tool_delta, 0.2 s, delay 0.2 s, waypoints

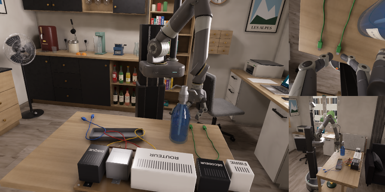R 304 478 939, 2 100 -1, -99 2 -12, 22, tips 0 -24 176, 30 123 159, 0 22 178, -30 125 157. Base. Camera 1354, 1 36 93, 100 -4 0

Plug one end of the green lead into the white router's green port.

R505509514500500500501t500500500i500501499m500500500r500498501 B500500500
